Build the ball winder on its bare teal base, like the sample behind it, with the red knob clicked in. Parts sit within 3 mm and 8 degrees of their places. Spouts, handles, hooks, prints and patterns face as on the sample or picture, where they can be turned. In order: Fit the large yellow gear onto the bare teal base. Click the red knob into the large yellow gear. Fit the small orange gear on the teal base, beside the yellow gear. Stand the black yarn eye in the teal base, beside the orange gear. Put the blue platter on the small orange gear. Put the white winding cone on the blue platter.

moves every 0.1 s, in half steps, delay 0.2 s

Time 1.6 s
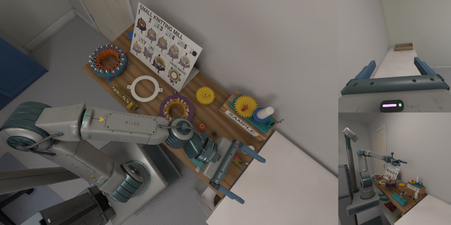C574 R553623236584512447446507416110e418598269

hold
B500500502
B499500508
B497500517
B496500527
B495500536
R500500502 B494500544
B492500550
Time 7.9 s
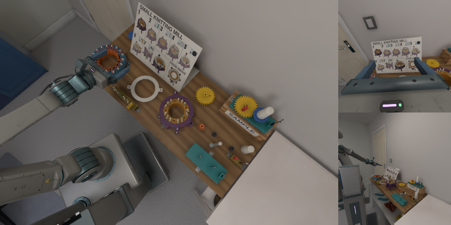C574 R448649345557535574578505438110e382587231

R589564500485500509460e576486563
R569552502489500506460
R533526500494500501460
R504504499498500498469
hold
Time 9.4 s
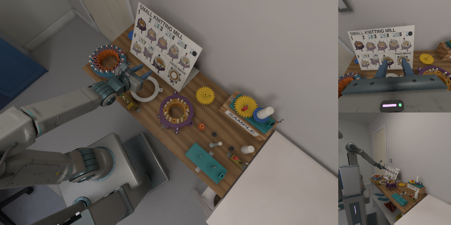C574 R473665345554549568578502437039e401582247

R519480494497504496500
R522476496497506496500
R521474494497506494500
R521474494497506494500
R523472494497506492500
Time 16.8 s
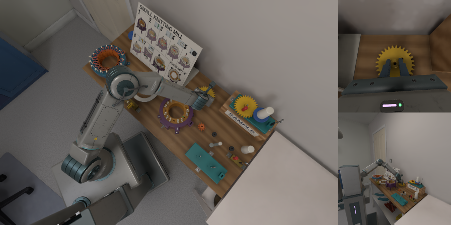C574 R549730341534582546581500441022e458631312

R499434462500528500500
R499438462500536500500
R497444462500538500500
R496446456500538500500
R497450452500538500500
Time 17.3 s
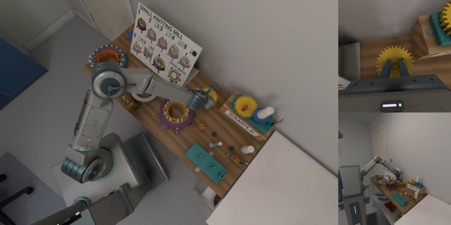C574 R549715331543582537565500424022e450621310

R495454450500540500500
R494460446500540500500
R492466443498538500500
R491472437498538500500
R491478437500538500500
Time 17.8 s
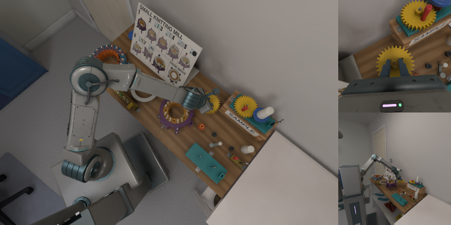C574 R547704320553582522538501408022e439614310

R488484435500540500500
R488490433500540500500
R488494433498538500500
R488494431498538500500
R486494431500538500500
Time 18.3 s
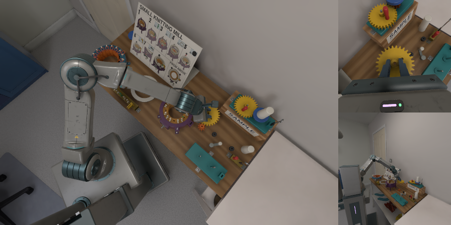C574 R544698301557582501501501400022e431616314

R486496431500540500500
R488496431500540500500
R488496433498538500500
R486500431498538500500
R486504431500538500500
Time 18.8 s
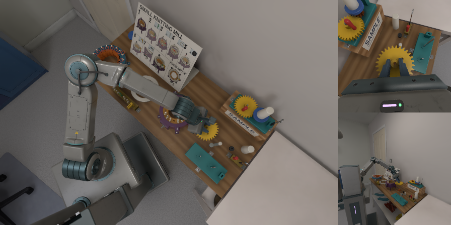C574 R541697283554582481466501406022e429624321

R488512433500540500500
R488518435500540500500
R491528441500538500500
R492536443500538500500
R492552447498536500500
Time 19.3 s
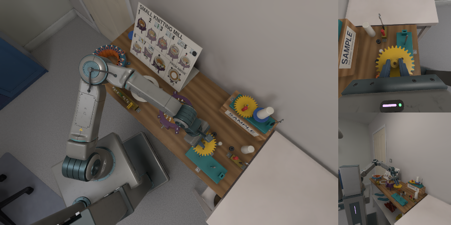C574 R537700266544582463435501424022e434634326

R493560450498532500500
R497558462500522500500
R499548474502512500500
R499530486
R499514496
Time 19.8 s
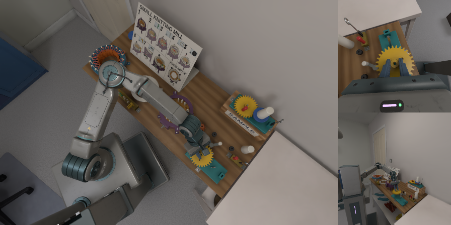C574 R536713254532582453417500444022e444648329

hold
hold
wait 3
R500502500
R500504498
R500508498
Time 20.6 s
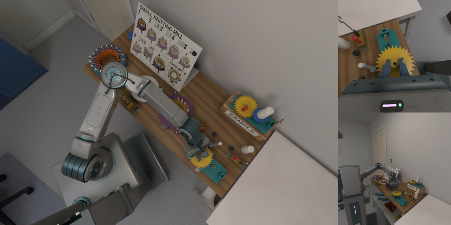C574 R536716253532582453417501444022e446650328

R500510498
R498512500
R498512500
R500512500
R500510500
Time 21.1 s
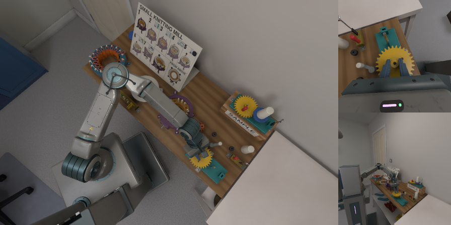C574 R536718252532582453417501444022e446650328

R500510500
R500510498
R500512498
R500512498
R500510498
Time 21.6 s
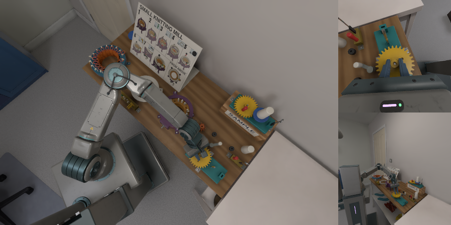C574 R536722253532582453417501444022e447652329

R500510498
R500512498
R500512498
R500508498
hold
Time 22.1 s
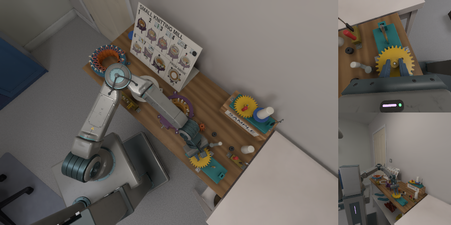C574 R536725253532582453417501444022e447653329

hold
R500502498500500500517
hold
hold
hold
hold
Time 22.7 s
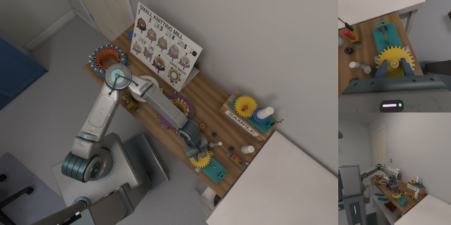C574 R536726252532582453417501444039e448653329

hold
R502492500
R508480499498496500500
R520470500498488498500e503484493
R533468500497478496500e506468487
R543470500497470494500e511456480
R549474503497466492500
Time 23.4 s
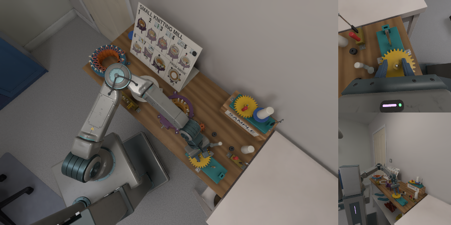C574 R539721252535582454420500440039e448652328

R553478503497464492500
R553482503496464491489
R553486503496464491500
R554488505497464492500
R555490502495462493500
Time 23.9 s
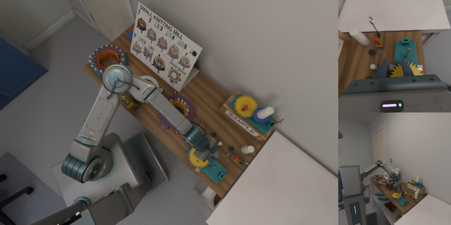C574 R551716253552578464440502420037e453638320

R555490502495462493500
R555492502497464492500
R555494502497464492500
R555496500494464491500
R552500497494466491500
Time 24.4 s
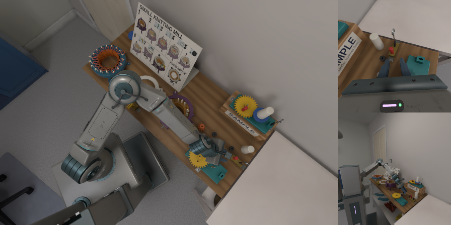C574 R567713253567572482472502404028e462630308

R546508494497474494500
R539512489499484496500
R523510492500492498500
R508506497
R500502500
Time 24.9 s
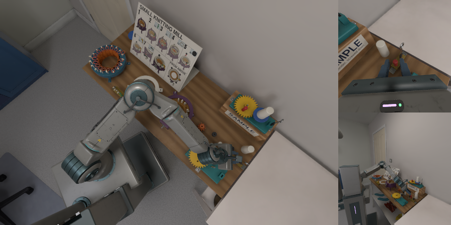C574 R579715251573568496495500400028e472639305

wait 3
R500500500
hold
hold
R506510499
R510522500
R512534500
R510538500
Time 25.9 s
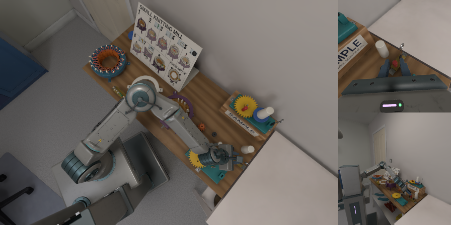C574 R579716251573568496495500400028e474640304

R508530501
R504520501
R502510500
hold
hold
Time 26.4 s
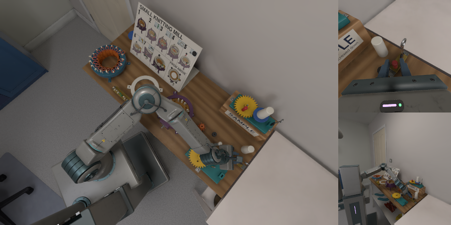C574 R582724252573568496495500400028e477646304

R500498500500500500472
hold
hold
R498500498
hold
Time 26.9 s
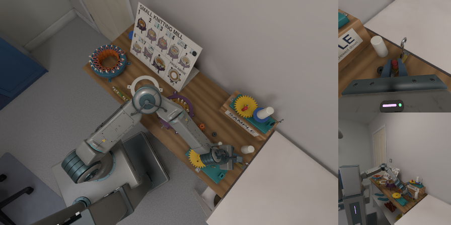C574 R582724251573568496495500400017e477647304

R500500500
hold
hold
hold
R500490500
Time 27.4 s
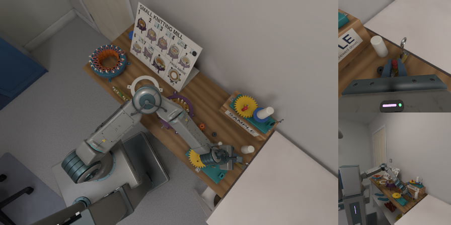C574 R582724251573568496495500400015e477647304

R496480501
R482468499500496500500
R465460500500490500500
R447458501500480500500
R431460502500468500500e478462500
R421462500502462500500e481460493
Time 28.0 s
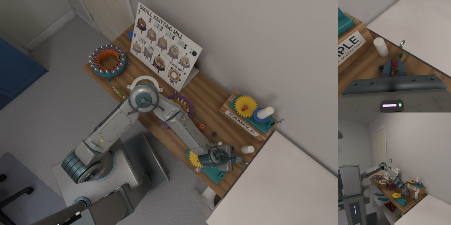C574 R578718251573568498498499400015e474642304

R419464500502460500500
R417466501500460502500
R415470501500460502500
R414480499500458500500
R414494495500458500500
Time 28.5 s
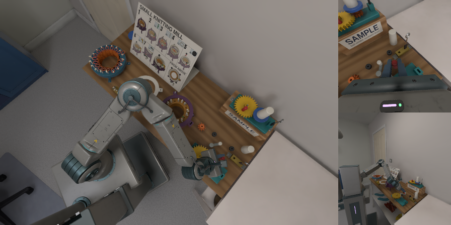C574 R559709252570568521530500404015e469631302

R421520490500460502500
R433540488502464502500e543518466
R453552488500474502500
R472548489500484500500
R484532493
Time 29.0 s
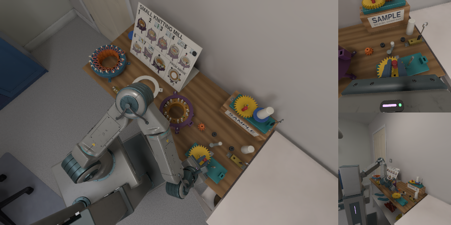C574 R538710250558568544561500420015e472626294

R495516497
hold
hold
hold
hold
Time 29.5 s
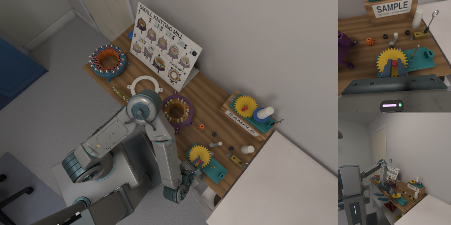C574 R534717249555568548566500425015e478631291

hold
R500502500
R498504500
R498508500
R498510500
R500512500
R500510500
R500508500
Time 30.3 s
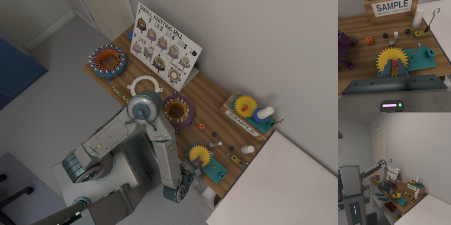C574 R534719249555568548566500425015e478632291

hold
hold
hold
R496500503
R492500503
R491500506
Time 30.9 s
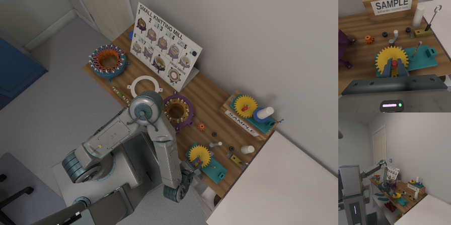C574 R534720249555568548566500425015e479633291

R491500506
hold
R498504500
R500506500
R500508500
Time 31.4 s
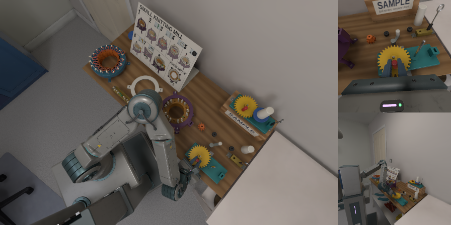C574 R532721250555568548566500425015e478632292

R500512500
R500514500
R500514500
hold
hold
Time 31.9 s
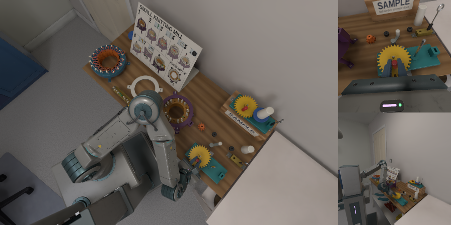C574 R532721250556567549566500425015e479633292

R500506500
R500500500
R500496500
R500494500
hold
hold
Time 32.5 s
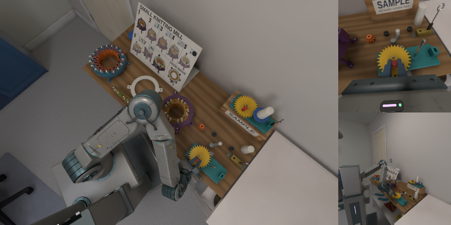C574 R532721250555568548566500425015e478633292

hold
R500502500
R500504500500500500514
hold
hold
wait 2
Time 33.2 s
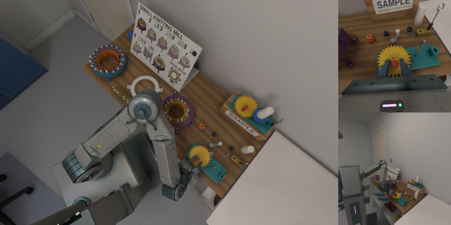C574 R532721250555568548566500425029e478633292

hold
R503494504
R510486510500496500500
R520478523500488500500
R530474533498480500500
R533474547498474502500e494500509
R531478557498468502500
R524486565498464500500
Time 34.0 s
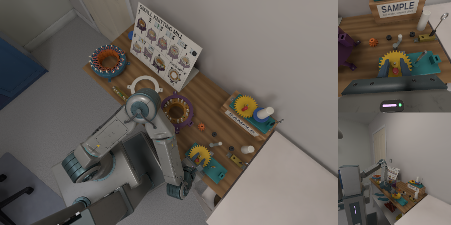C574 R536717254551569552572500430029e477631293

R516492568498464500508
R509498570500464500500
R505504570500464500500
R500512569498464500500
R498518569498464500500e500526520
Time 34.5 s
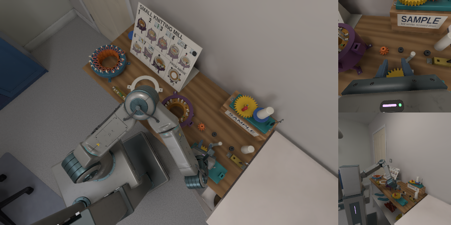C574 R541714269534570563588500453037e476632296

R497526564498466500500
R494530558498470500500
R494530548500478500500
R495528538500486500500
R496520521
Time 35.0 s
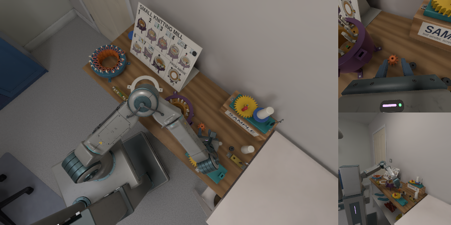C574 R541719288510572569599500485037e476638300

R497510509
hold
hold
hold
hold
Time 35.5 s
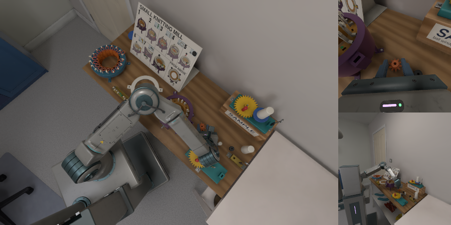C574 R540724293506572569600500492037e476641302

hold
R499508504
R499516506
R499526508
R499528506
R499524504
R501516504
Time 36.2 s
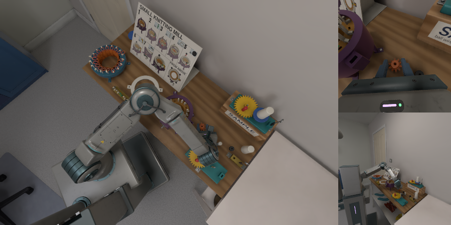C574 R540727294506572569600500492037e476643302

R500508502
hold
hold
R500500500500500500463
hold
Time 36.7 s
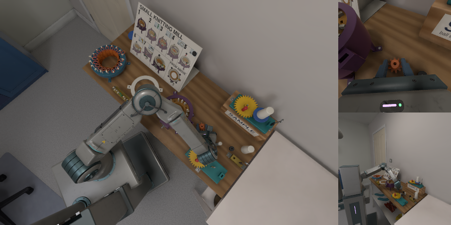C574 R540730295506572569600500492037e477645303

hold
hold
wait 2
R501490494
R501478486500504500500
R505468471500514500500
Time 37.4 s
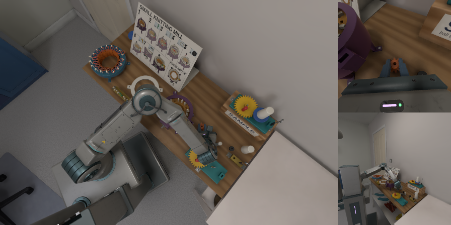C574 R540730295506572569600500492022e477645303

R509464460500526500500e493476495
R512464453500534500500
R510464454500538500500
R510466452500540500500
R510468452500540500500
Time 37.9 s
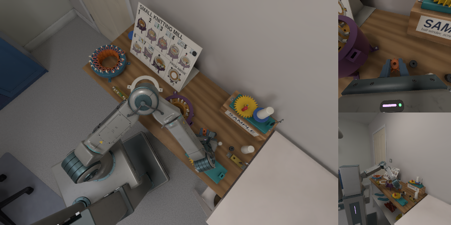C574 R542722286520572567596500472022e476639301

R512468451500540500500
R512468451500540500500
R511468449500540500500
R509468450500540500500e479480506
R509468450500540500500
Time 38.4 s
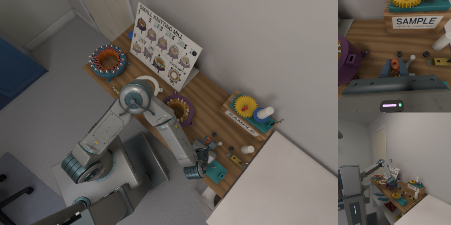C574 R545713273542571556580500439022e471631300

R510468452500540500500
R509468450500540500500
R509468450498540500500
R511470449498540500500
R511472447500540500500e484496511
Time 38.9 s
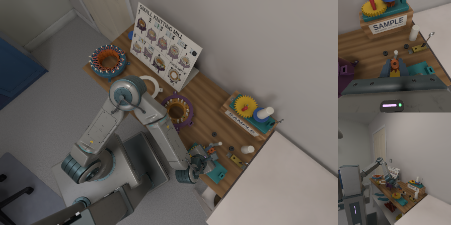C574 R547705260560571537553500415022e465625301

R510476445500538500500
R508484446500536498500
R509500450500526498500
R508514456500516500500
R505514473498508500500
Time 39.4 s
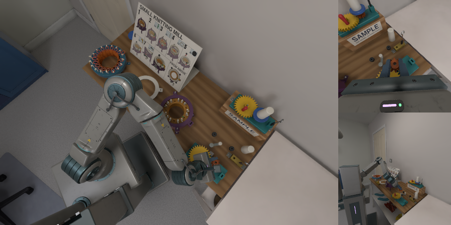C574 R550699246569571515521500402022e462623303

R502508489
hold
hold
hold
hold
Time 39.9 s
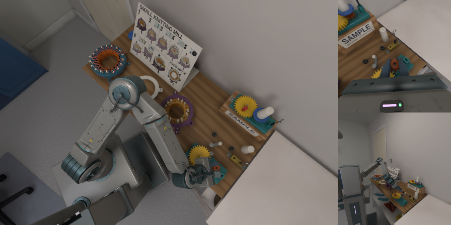C574 R551702241569571511516499401022e465625302

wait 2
R498504500
R498506502
R500508502
R500508500
R500508500
